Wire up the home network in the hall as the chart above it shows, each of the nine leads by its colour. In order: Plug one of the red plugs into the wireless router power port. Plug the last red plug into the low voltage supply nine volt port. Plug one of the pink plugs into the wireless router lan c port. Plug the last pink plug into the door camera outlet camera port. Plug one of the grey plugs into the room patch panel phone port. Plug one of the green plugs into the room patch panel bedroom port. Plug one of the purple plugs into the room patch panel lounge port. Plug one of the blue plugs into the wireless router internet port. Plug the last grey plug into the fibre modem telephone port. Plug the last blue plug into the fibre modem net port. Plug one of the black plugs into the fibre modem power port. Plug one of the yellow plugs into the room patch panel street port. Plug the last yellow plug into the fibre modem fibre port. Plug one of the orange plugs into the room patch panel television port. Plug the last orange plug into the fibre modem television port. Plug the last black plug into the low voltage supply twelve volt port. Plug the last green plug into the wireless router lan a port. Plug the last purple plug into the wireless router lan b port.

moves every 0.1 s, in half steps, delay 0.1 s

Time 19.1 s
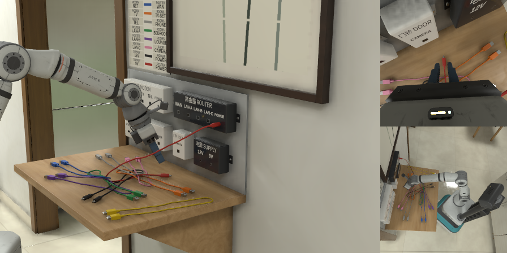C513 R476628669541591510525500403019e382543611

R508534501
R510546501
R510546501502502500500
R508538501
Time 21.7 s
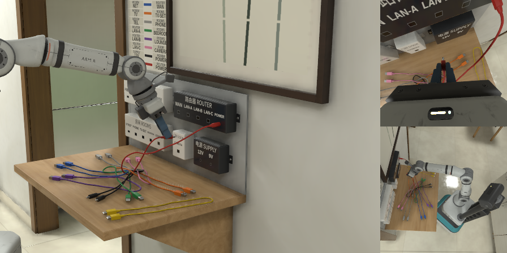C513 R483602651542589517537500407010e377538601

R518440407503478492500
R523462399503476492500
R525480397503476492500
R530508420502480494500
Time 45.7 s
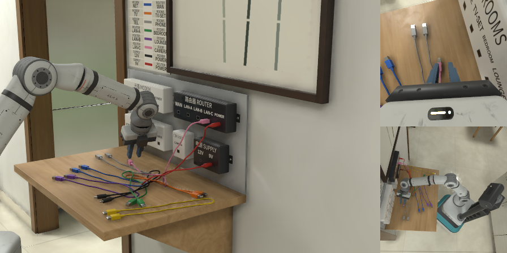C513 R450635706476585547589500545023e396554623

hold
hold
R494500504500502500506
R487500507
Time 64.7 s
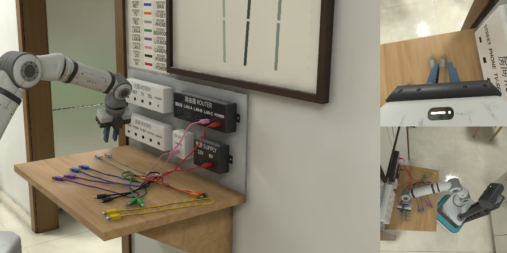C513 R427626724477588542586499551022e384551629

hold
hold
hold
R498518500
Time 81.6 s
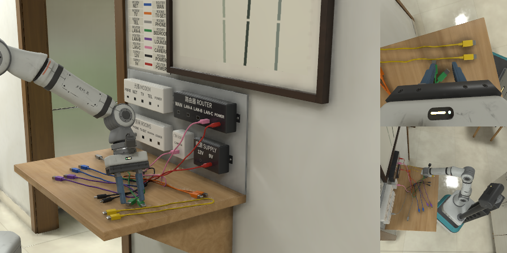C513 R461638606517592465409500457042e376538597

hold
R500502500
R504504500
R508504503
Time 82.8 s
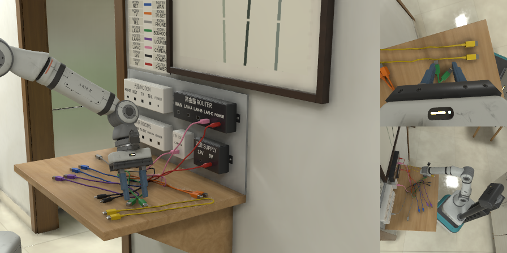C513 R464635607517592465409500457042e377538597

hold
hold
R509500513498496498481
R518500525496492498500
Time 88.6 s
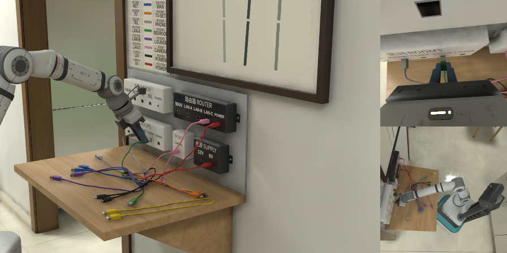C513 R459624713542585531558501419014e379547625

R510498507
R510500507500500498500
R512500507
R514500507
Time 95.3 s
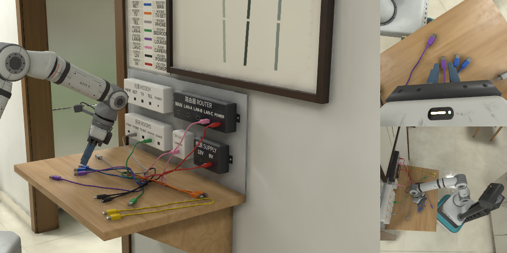C513 R414633675456589494486500599023e379544618

R496528500
R498514500
R498506500
hold
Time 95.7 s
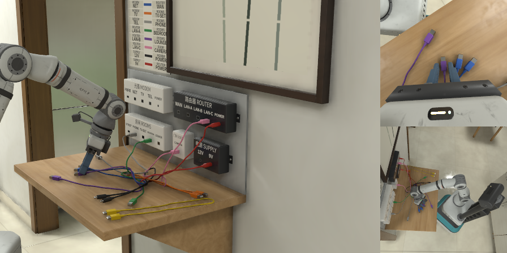C513 R413639675457590493486500599023e380544619

hold
R498500500
R496502500
R496504500
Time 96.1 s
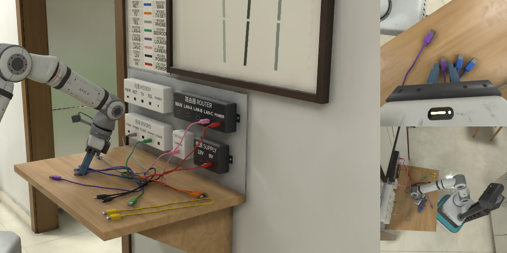C513 R412639675457590493486500599023e380544619

R496504500
hold
R498500500
hold
hold
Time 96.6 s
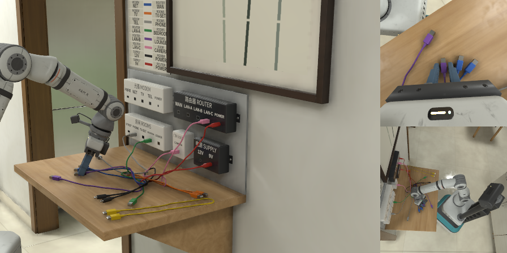C513 R412640675457590493486500599023e380544619

R500500500500500500477
hold
hold
hold
hold
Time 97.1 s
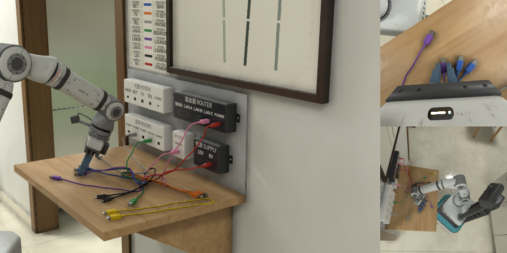C513 R412640675457590493486500599014e380544619

hold
R500488500
R502466500
R506452500500504500500
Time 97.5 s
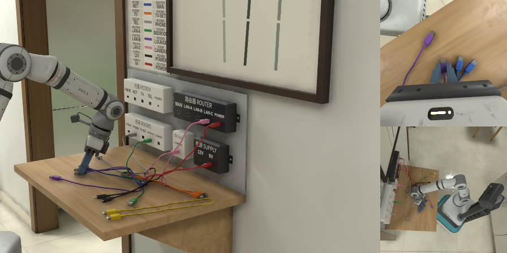C513 R412639675457590493486500599014e380544619

R510452503500514500500
R514462507500526502500
R515470509500538502500
R521476511500550502500
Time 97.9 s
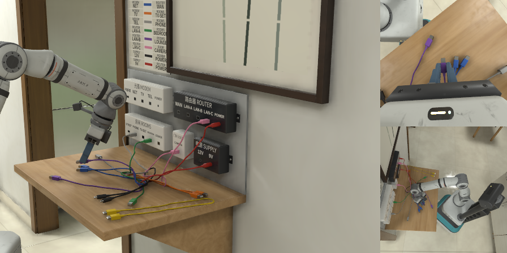C513 R414630676456590499498500600014e378543616

R525478516502556502500
R531478520502562502500
R535478522502568502500
R539478523502570502500
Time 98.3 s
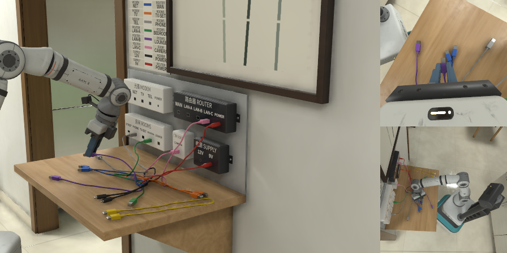C513 R419625679458589518539500592014e378541612

R539480523502570502500
R541482523502572502500
R543482523504572500500
R545480523504572500500
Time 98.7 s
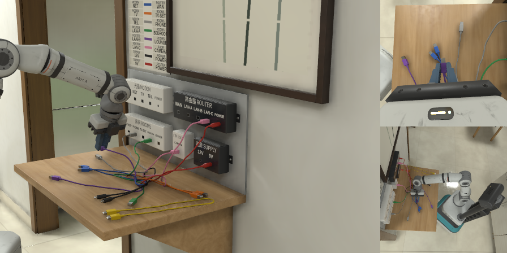C513 R428621684471588537580501561014e376540608

R545480521504572500500
R545480521502572500500
R545480519502570500500
R545484519504570500500
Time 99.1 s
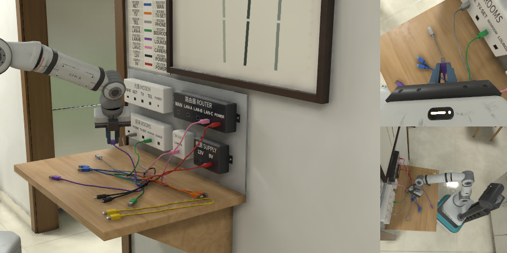C513 R437617689494587548599500513014e372538605

R545488519504572500500
R545490517504572498500
R545492517502570498500
R543494515502566498500
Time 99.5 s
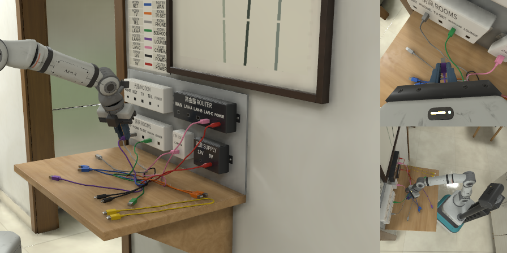C513 R447615692519586547593500463014e369537605

R539498515504562500500
R535502512504556500500
R529506512502550498500
R531514516500538498500
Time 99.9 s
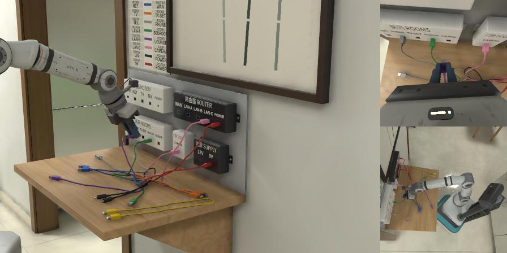C513 R455615695537586536570500428014e370538609

R537526523500522500500
R539536523500510500500
R531540520502504500500
R519528513
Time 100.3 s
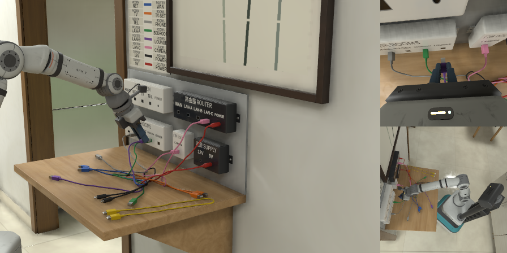C513 R462621700542585530558499419014e376542616

hold
hold
hold
R500500500
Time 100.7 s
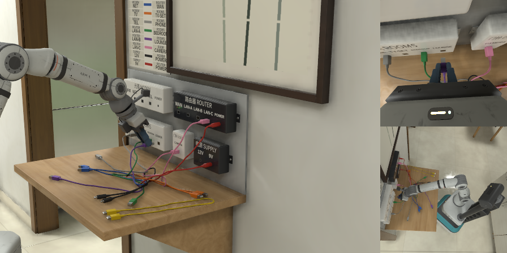C513 R463623701543585531558500419014e378544618

hold
hold
hold
R502500500
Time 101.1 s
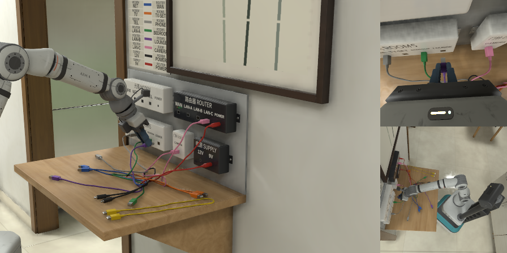C513 R464623701542585531558500419014e378544618

R506500502498500502500
R508502505
R510502507498500504500
R510502505498500504500
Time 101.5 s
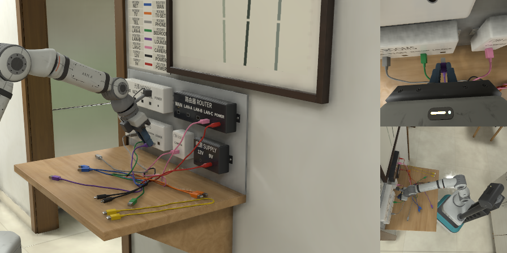C513 R465624702542586530558500419014e379544619

R510500505
R510500507
R510500507
R510500507
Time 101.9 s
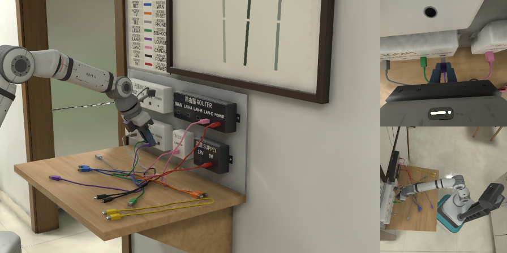C513 R467624703540587529558500419014e381546621

R508498507
R508498507
R510500507
R510498507500500500500
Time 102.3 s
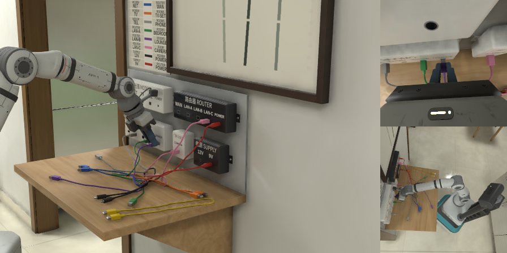C513 R468624704540587529558500419014e383547622

R512498507
R512498507
R513500509
R515500511
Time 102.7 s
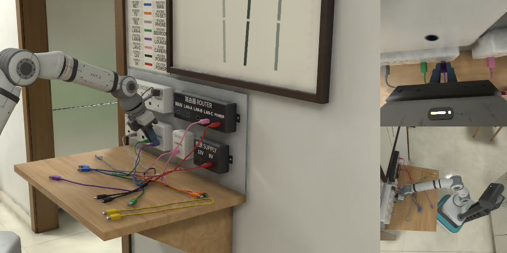C513 R470624705539588528558500419014e384548624

R517500511
R517500511
R517500511
R521500515
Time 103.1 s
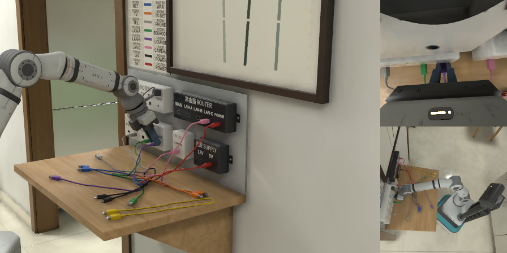C513 R470624705539588528558500419014e385549625

R504502502500500500500
R504500502502500498500
hold
hold
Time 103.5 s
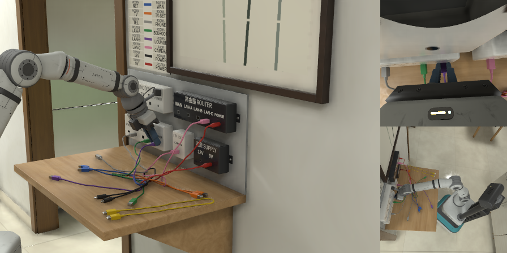C513 R470624705539588528558500419014e385549624

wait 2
R502498500502500496500
R500498498
R498498498
hold
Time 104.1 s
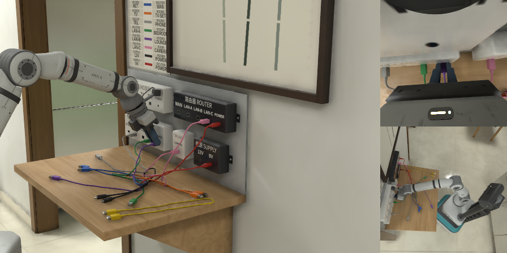C513 R470624705540587529558500419014e385548624

hold
R498498498500500500510
R498498498500500500509
hold
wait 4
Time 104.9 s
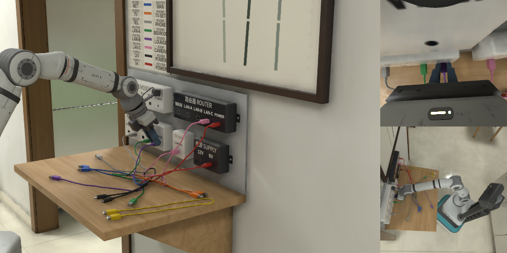C513 R470624705540587529558500419020e385548624

hold
hold
hold
R487486491
R471470480
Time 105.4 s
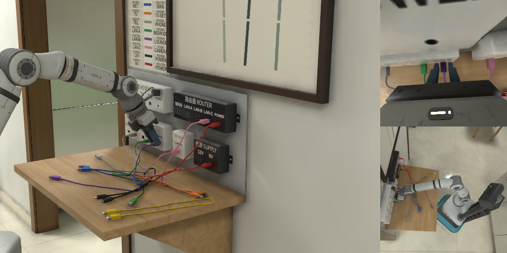C513 R470624705540587529558500419023e384548624

R460458473500496500500
R460462473500488500500
R463474479498474500500
R469484486498462500500
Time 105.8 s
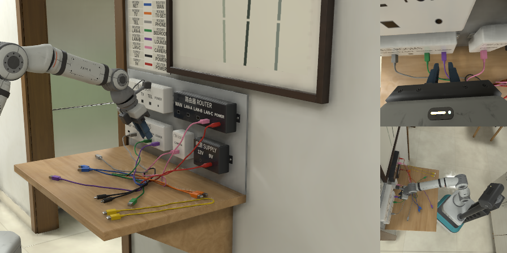C513 R462616700538587531563500422023e378543617

R469492490498450500500
R463498489500444500500
R457500489500438500500
R453504489498432502500
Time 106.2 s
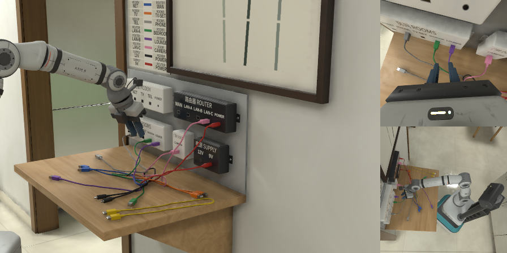C513 R455615698525587543586500450023e375540612

R451506489498428500500
R449508486500428500500
R449508486500428500500
R449510486498426500500
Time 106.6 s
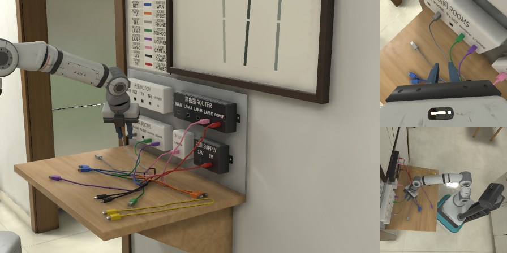C513 R444616695501587549600500498023e375539609

R449512484498426500500
R449512482498428500500
R449512482500428500500
R449512482500428500500
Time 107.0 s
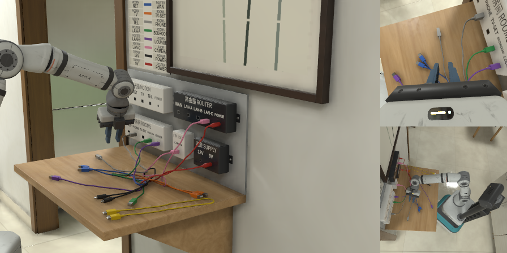C513 R434618692477588542588500548023e378541610

R453514483498428500500
R455514483498430500500
R457516483500434500500
R461514483500438500500
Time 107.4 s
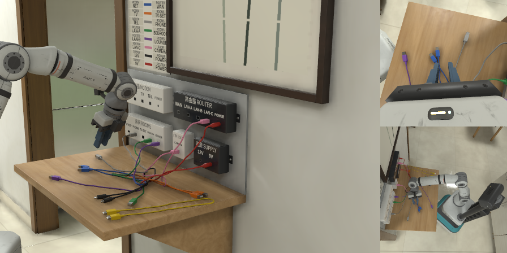C513 R424621688459588525553500585023e380543614

R467516486498446500500
R473516490498454500500
R476520492500466500500
R480522497500478500500
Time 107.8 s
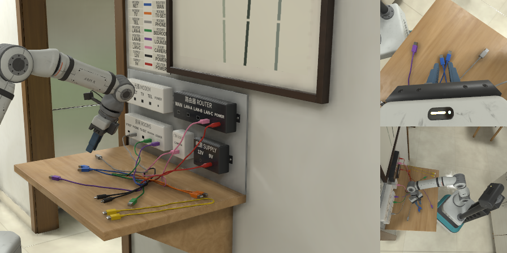C513 R417624685453588509519500598023e381545618

R488514499
R496504500
hold
hold
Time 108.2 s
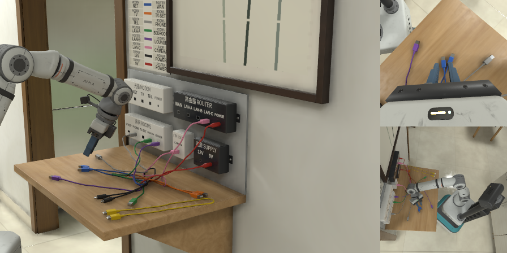C513 R415627685452588505512500599023e381545619

R488510497500500500513
R474520496
R464528496
R464530494
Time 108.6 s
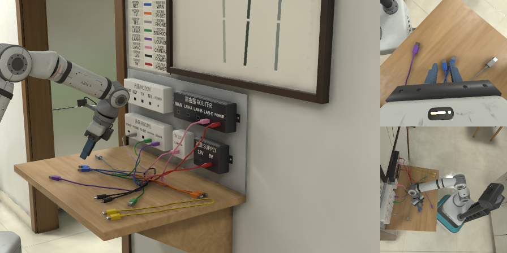C513 R412629685452588506512500599034e380544619

R466532496500500498500
R470530498
R478526498
R488520501
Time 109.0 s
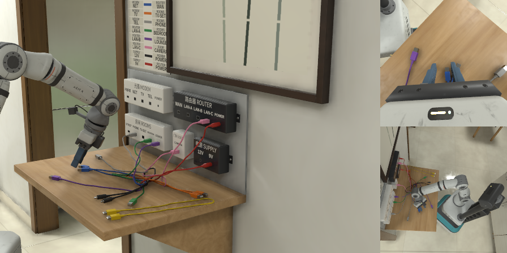C513 R405636684453588505512500599036e377543618

R497512508
R505504512
R513500515
R515500513
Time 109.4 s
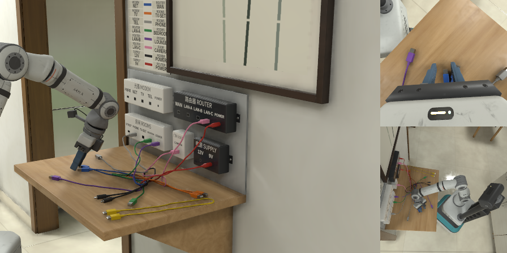C513 R405638685453588506512500599036e378544620

R522500508
R528500498
R533500492
R529502488
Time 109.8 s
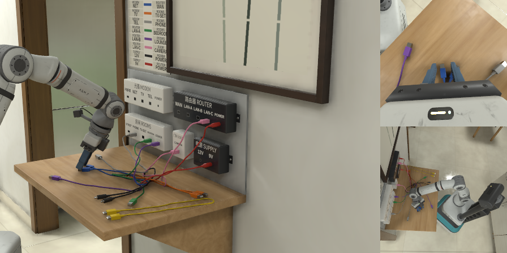C513 R410638686453588506512500599036e380545621

R519502489
R509504493
hold
R500502496500500500500
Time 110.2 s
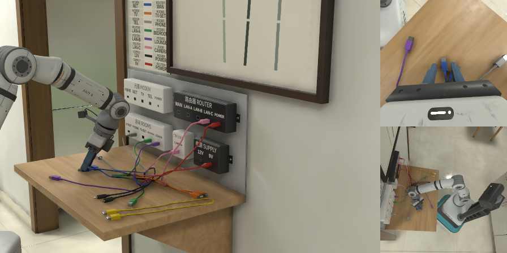C513 R413638685453588506512500599036e382546621

R500502498
hold
hold
hold
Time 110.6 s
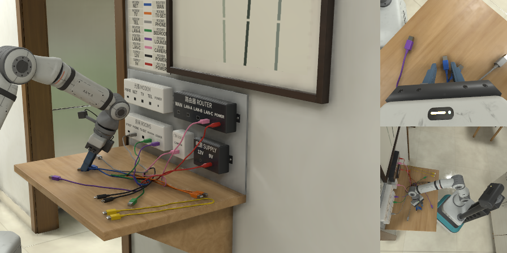C513 R413639684453588506512500599036e382546621

hold
R500500500500500500464
hold
hold
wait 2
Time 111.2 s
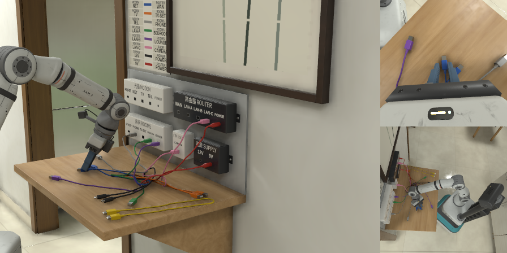C513 R413639685453588506512500599016e383546621

hold
R500488500
R502466500
R508452501500506500500
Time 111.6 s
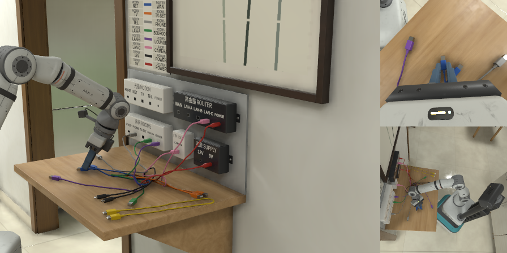C513 R413637685453588506512500599014e382546621

R514450499500518500500
R524454500500532502500
R532456498502544502500
R540458497502552502500
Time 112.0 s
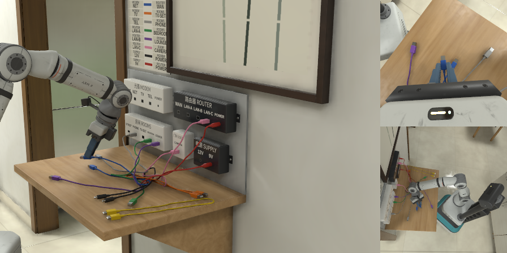C513 R417627685454588513528500596014e381544617

R548456495502560500500
R555454494500564500500
R561452492502568502500
R565450490502570502500
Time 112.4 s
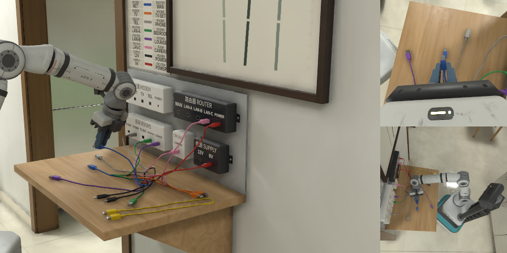C513 R428618684463587532566500575014e379541610

R567450489502572500500
R565450486502572500500
R565450486502572500500
R569450487504572500500
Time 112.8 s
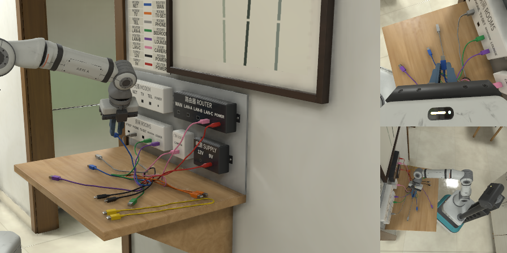C513 R441608681484587547595500533014e375538604

R569450485504572500500
R567450483502572500500
R567450483502572500500
R567452483502570498500
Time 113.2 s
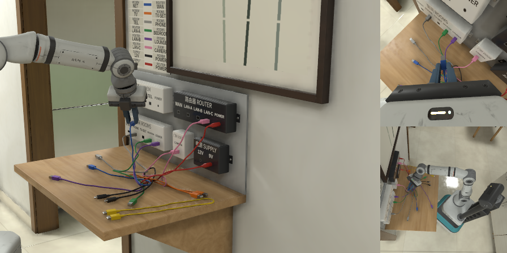C513 R456597678509586551598500482014e371537600

R566454480502568498500
R561460482502564498500
R559468484502560498500
R553484490502552498500
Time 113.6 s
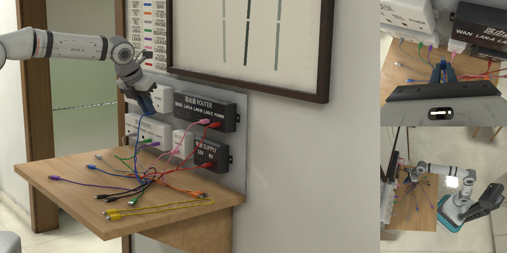C513 R469589674533585542579500439014e371537600

R546504497502546500500
R542516507502532500500
R539516517500516500500
R529510518
